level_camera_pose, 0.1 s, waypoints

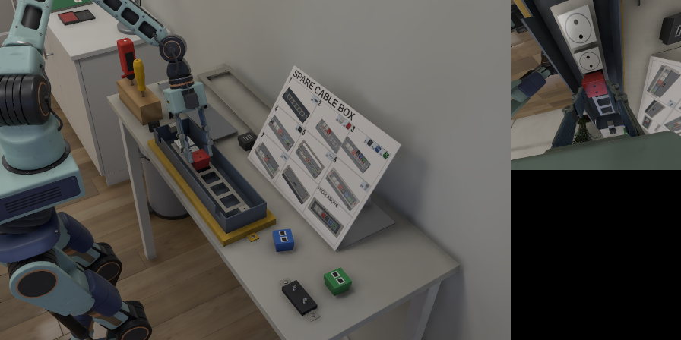R -155 889 1158, 19 92 -34, 86 1 51, 44. Base. Camera 974, 0 64 77, 100 0 0
R461722540519592466586501551044 B500500500

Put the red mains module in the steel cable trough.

R463722540519592466586501551034
